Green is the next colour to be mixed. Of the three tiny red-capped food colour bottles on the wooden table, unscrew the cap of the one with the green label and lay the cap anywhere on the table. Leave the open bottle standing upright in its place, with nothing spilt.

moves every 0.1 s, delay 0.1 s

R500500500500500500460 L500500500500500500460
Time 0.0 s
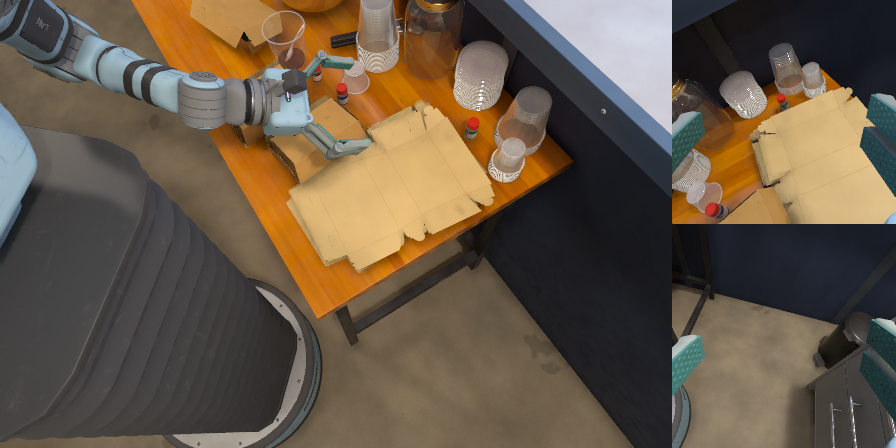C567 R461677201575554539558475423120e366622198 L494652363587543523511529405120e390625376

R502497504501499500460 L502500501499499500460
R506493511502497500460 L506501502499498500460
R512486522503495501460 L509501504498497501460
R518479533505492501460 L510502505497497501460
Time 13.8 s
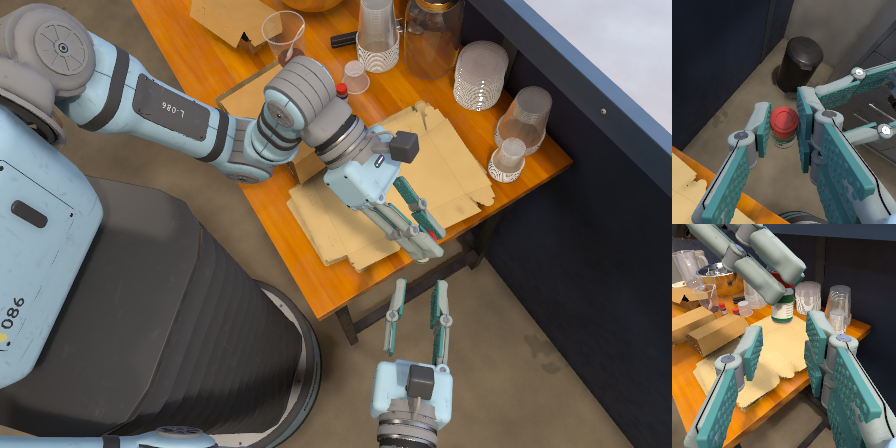C567 R512650287515520597598508483036e443639238 L515642304559564451453478415021e451655347

hold
R500500506
R501501512
R502502519
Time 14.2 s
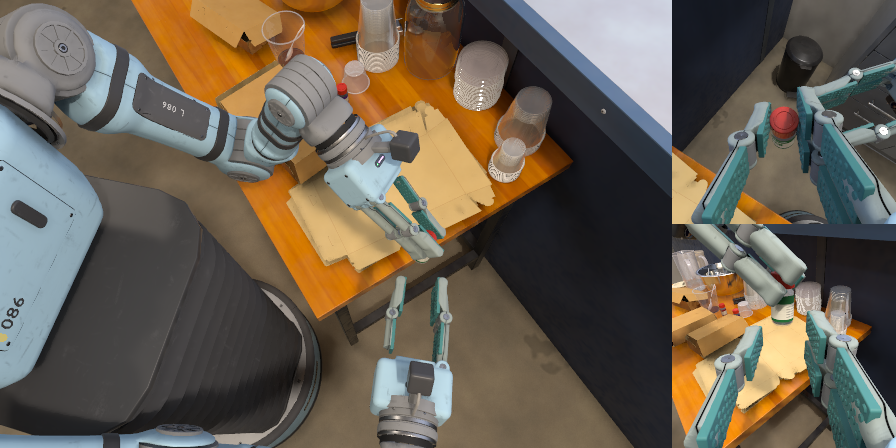C567 R512650289515520597598508483036e444639239 L515641304559564451452478415021e452655348

R503502523
R502503522
R502503516
R502502510
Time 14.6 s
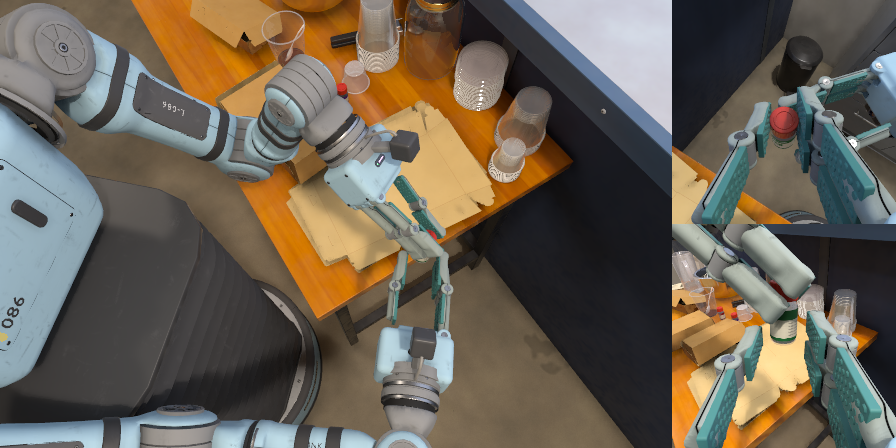C567 R513651298515520597598508483036e445637244 L515641305559564451452478415021e452655348

R501501507
R500501504
hold
hold
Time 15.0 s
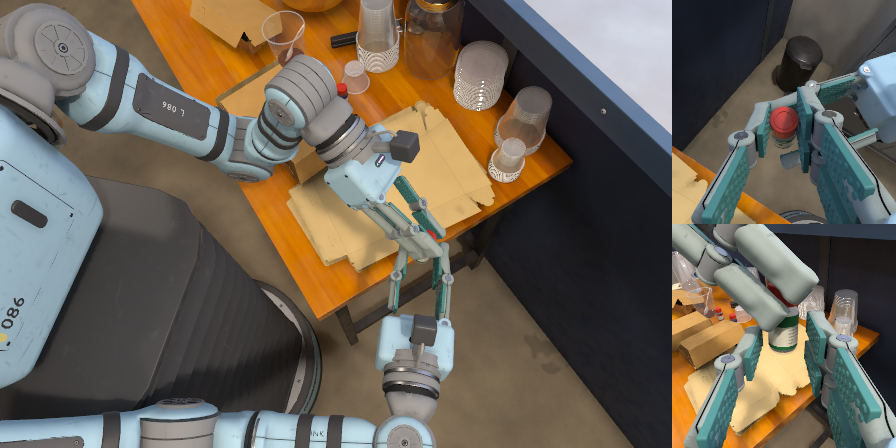C567 R514652300515520597598508483036e445636245 L515641305559564451452478415021e452655348

R500499500500500500464
hold
hold
hold
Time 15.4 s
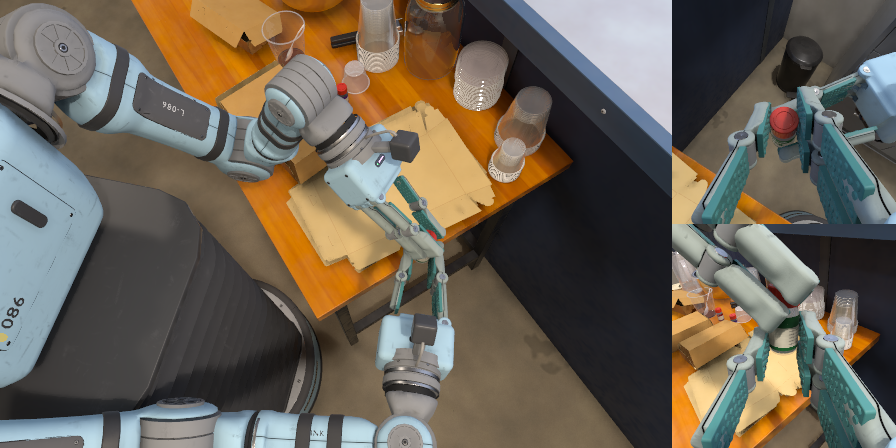C567 R514652300515520597598508483021e445636245 L515641305559564451452478415021e452655348

hold
L499500500500500500500
hold
hold
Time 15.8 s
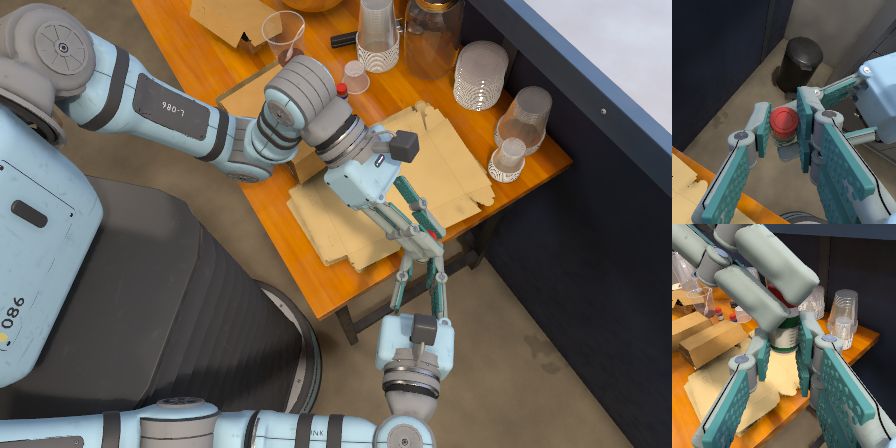C567 R514652300515520597598508483020e445636246 L515641305560563451452478415021e451655348

L500500500500500500515
hold
hold
hold
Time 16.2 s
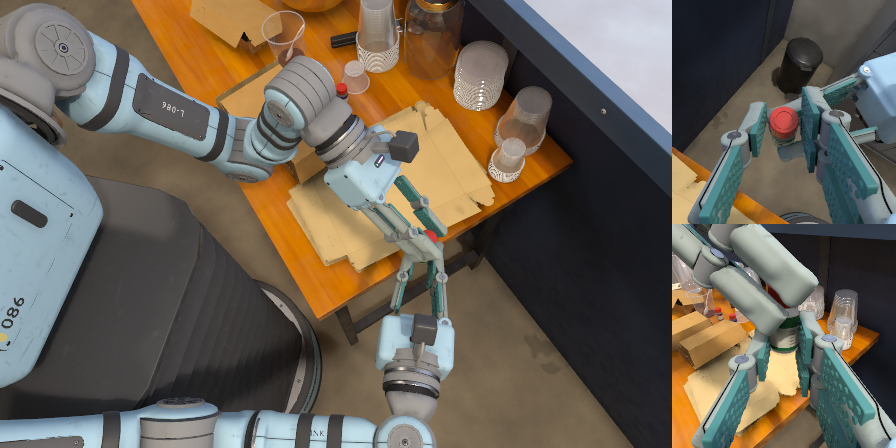C567 R514652300515520597598508483020e445636245 L515642305560563451452478415036e451655348

hold
hold
L499497500
L498493502
R501502499500501500500 L499488504500500501500
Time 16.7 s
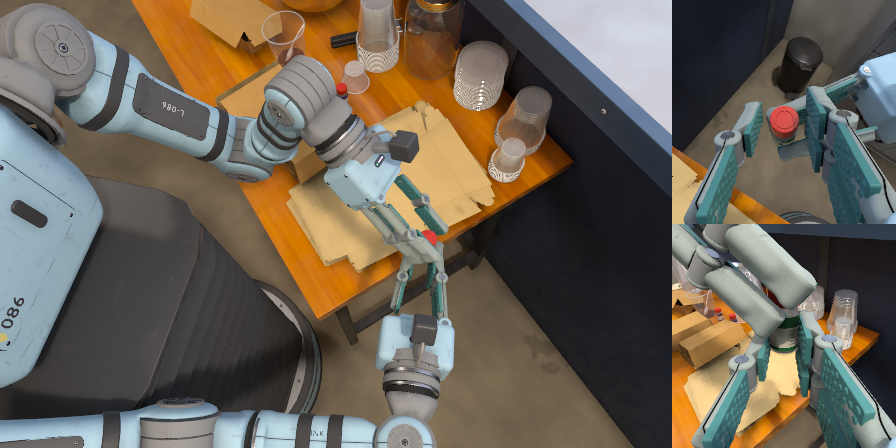C567 R514652300515520597598508483020e445636245 L515641305560563451452478415036e451655348

R504505497500503499500 L500483507500499502500
R509510493500507498500 L508485507499497504500
R515516490501512497500 L520492505498495507500
R520521488501515496500 L530500503498492511500
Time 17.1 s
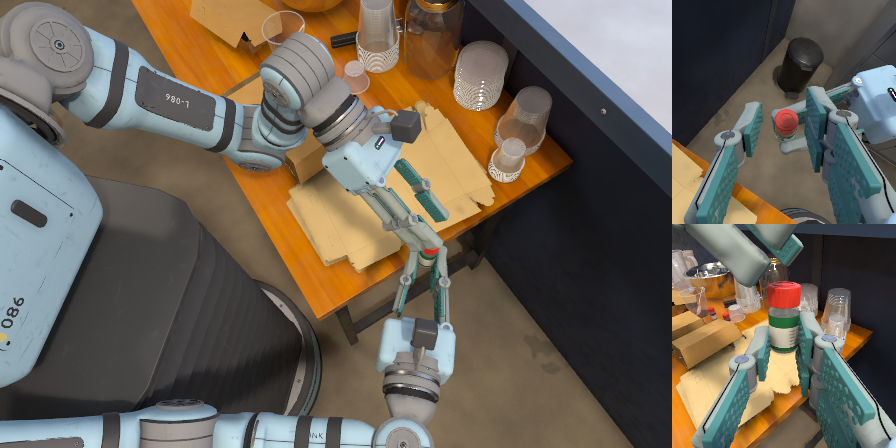C567 R516654299520520596597507478020e444637245 L516635307559565452455476414036e457651350

R522524486501517496500 L535505501499491513500
R522523485501518496500 L535509498499491514500
R521522486501517496500 L531510496500491514500
R517518488500514497500 L526510495501491515500
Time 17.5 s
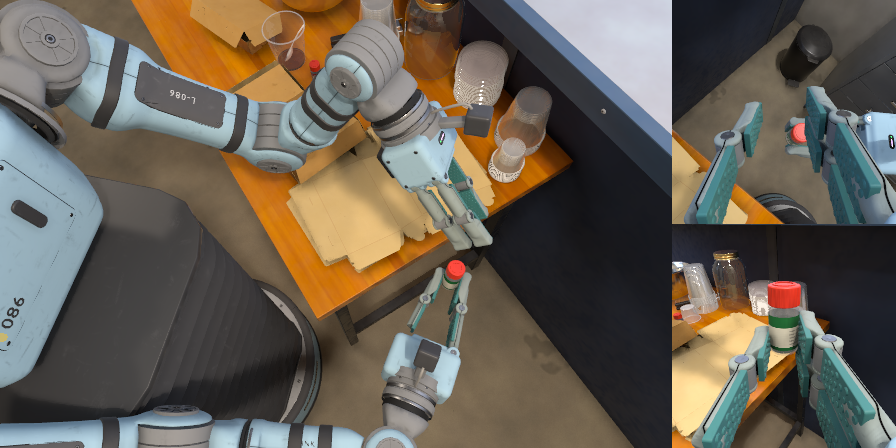C567 R524663293542516589590503457020e441641244 L530637307550575456470468410036e467642344

R512514491500511498500 L522511492502492516500
R507508495500507499500 L517511490503494515500
R503504499 L512511487504495515500
L505509486505496516500
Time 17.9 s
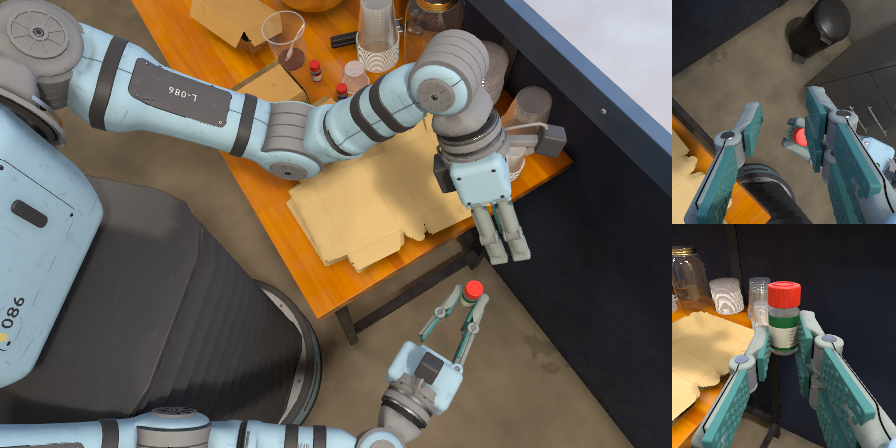C567 R530669289556514582583500444020e440643243 L540642304534586463487465407036e475631335

L500508485507498516500
L494506486508499515500
L490505487509500514500
L486504488510501514500
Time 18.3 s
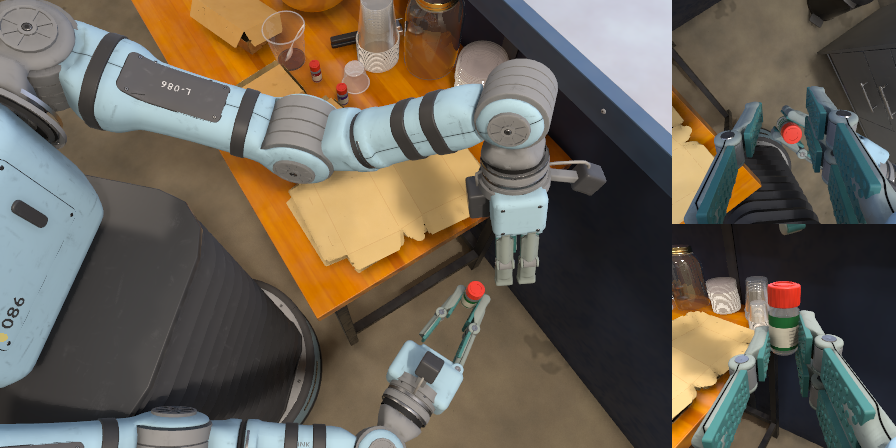C567 R530669289556514581582500443020e440643243 L540646298513595472498472404036e480617326

L484503490510502512500
L485507493508501510500
L489512495505501506500
L493517496503501503500
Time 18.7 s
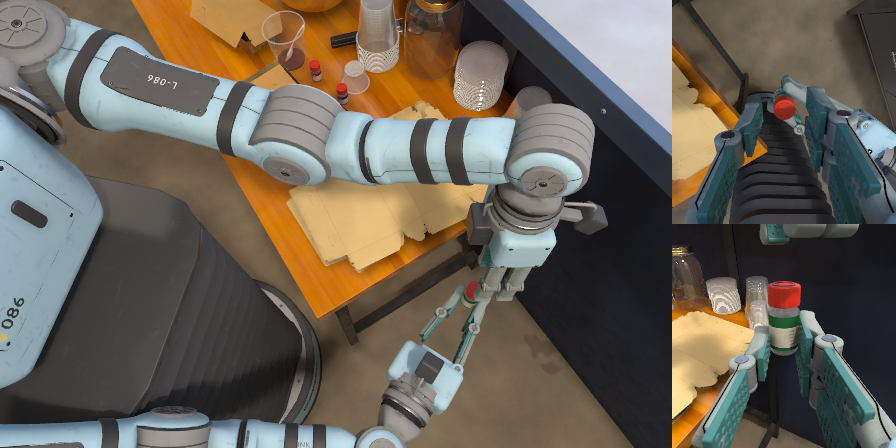C567 R530669289556514582582500443020e440643243 L534649294495599486500486401036e481605319

L496518497
L499515498
L500510499
L499505499
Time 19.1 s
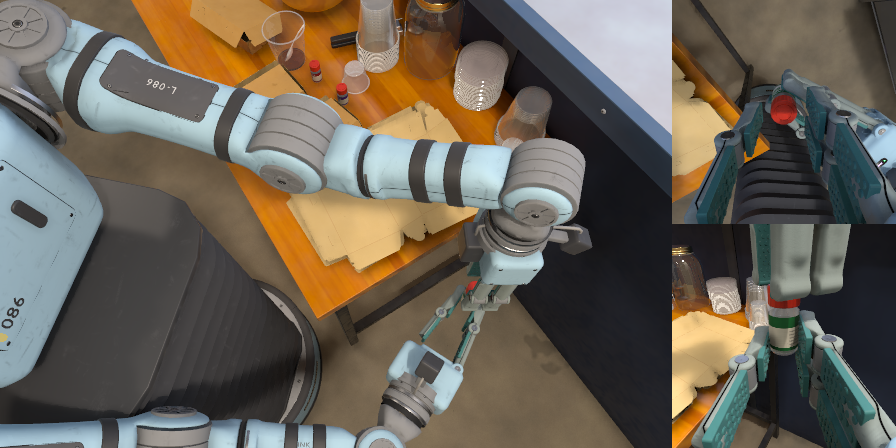C567 R530669289556514582582500443020e440643243 L532656293492599489500488401036e480607318

hold
L500500500
hold
L500500500500500500464
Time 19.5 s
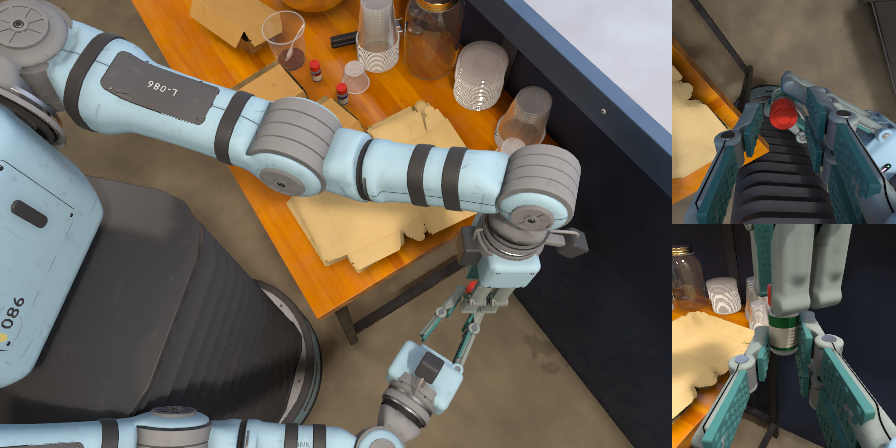C567 R530669289556514582582500443020e440643243 L532657292492599488500488401036e480608318

hold
hold
hold
hold
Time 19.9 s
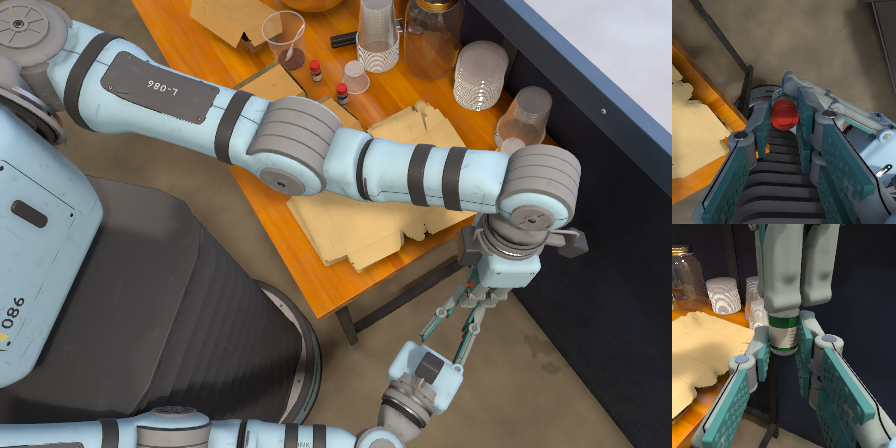C567 R530669289556514582582500443020e440643243 L532657292492599489500488401021e480608318

hold
hold
hold
L500499500500491501500
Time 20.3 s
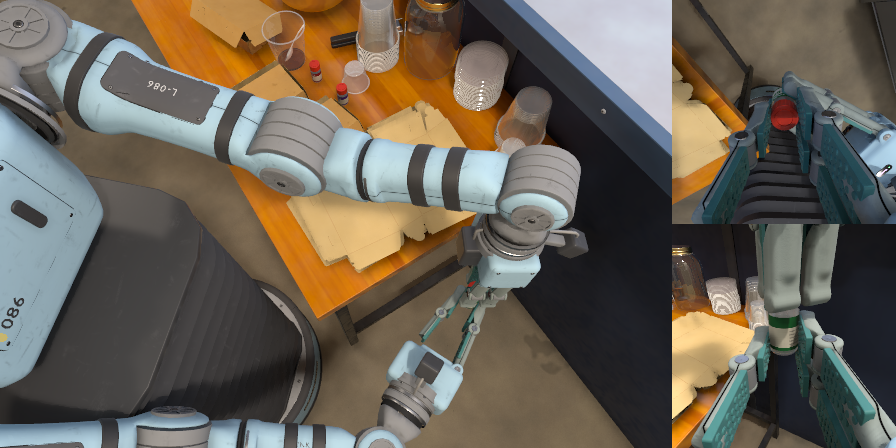C567 R530669289556514581582500443020e440643243 L532657292492599489500489401020e480608318

L500499500501482502500
L500499500502473503500
L500500500503466504500
L500500500503456505500
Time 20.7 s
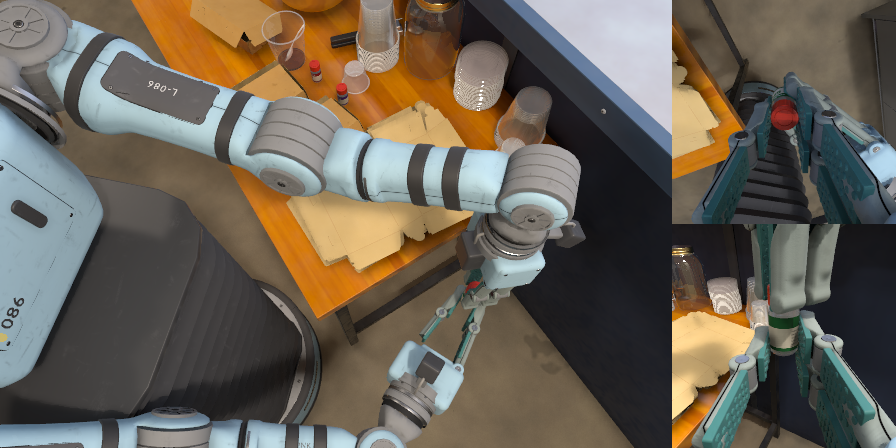C567 R530669289556514582583500444020e441642243 L532657292492599488521490403020e480608318

L501500500504450506500
R500500500 L500500500504448506500
L500499500504447506500
L500499500504447506500
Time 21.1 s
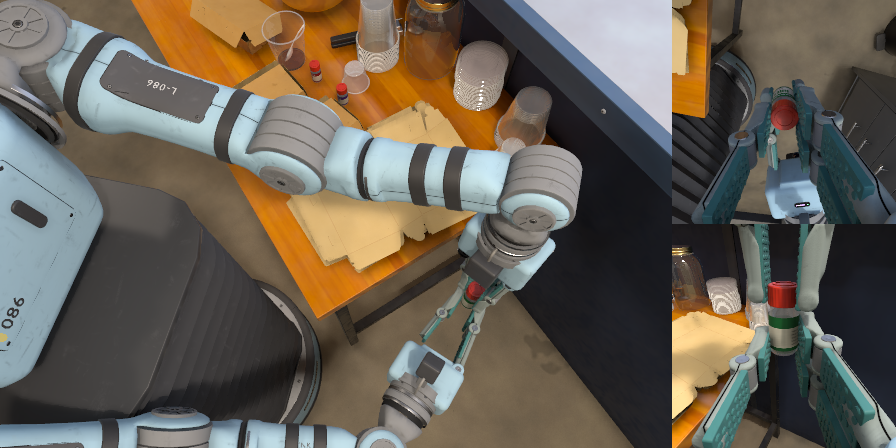C567 R530669289556514582582500443019e441642243 L532657292492599489578499438020e480608318

L500500500504448507500
L500499500503447507500
L500499500503448506500
L499499500504449506500
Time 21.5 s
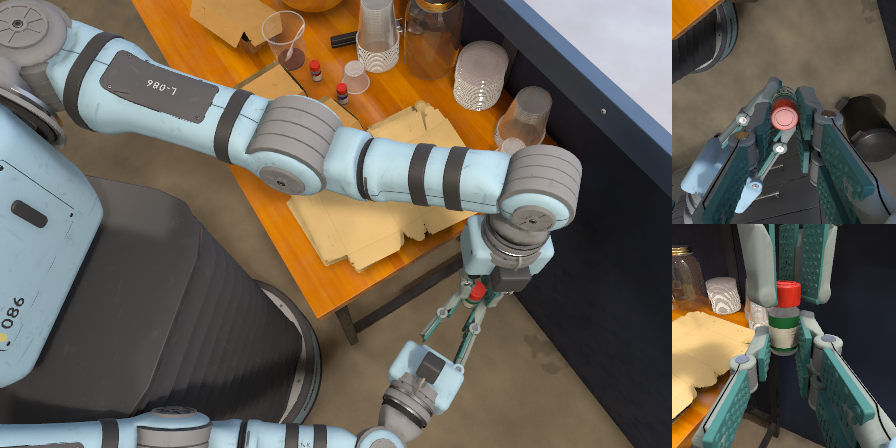C567 R530669289556514581582500443019e441642243 L532657292492599488599509510020e480608318

L499499500504448507500
L500499500503448507500
L500499500503448506500
L500499500503448506500
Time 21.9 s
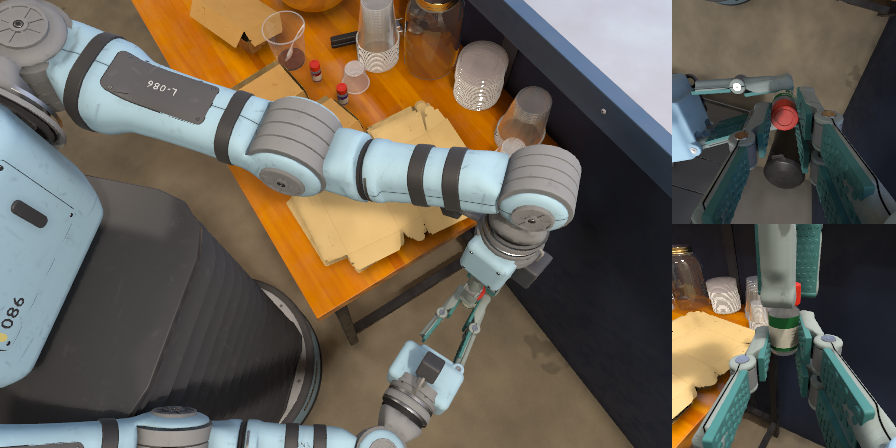C567 R530669289556515581582500443019e440642243 L532657292492599489563514576020e480608318

L500500500503448507500
L500500500503449507500
L500499500504449506500
L500499500504448506500
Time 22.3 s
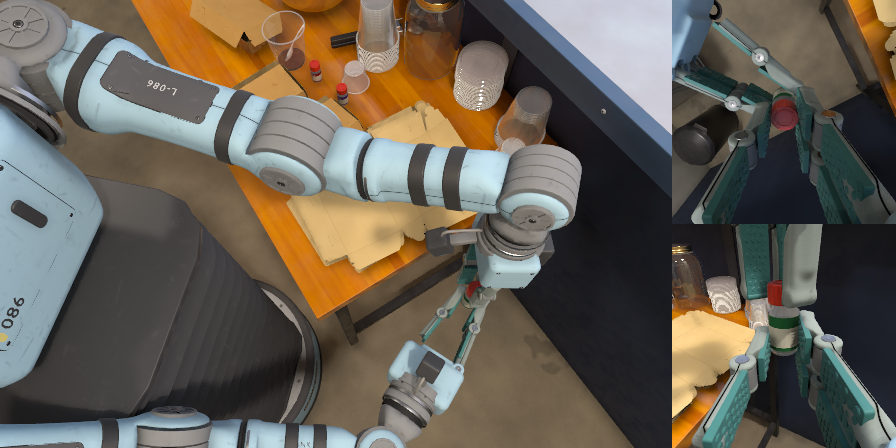C567 R530669289556515581582500443019e440642243 L532657292492599489492511599020e480608318

L500499500503448506500
L500499500503448506500
L500499501503448506500
L500499500503447506500
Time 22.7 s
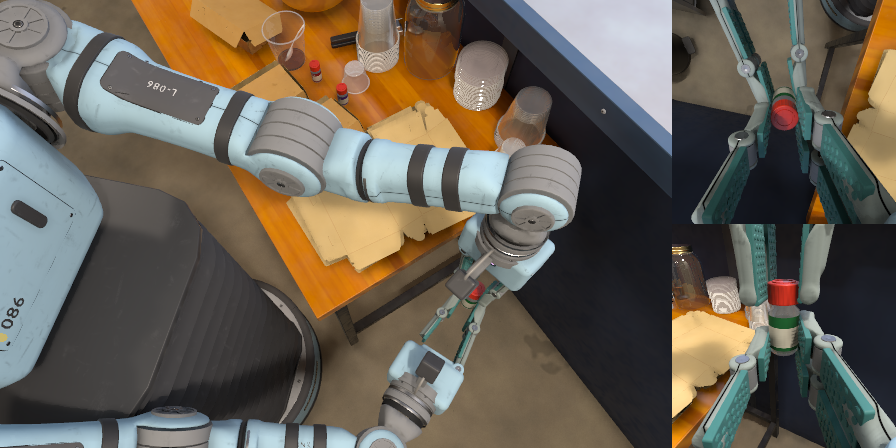C567 R530669289556514582582500443019e440642243 L532657292492599489426502567020e480608318

L500500500503449506500
L500500500504448506500
L500499500503449506500
L500499500503448506500
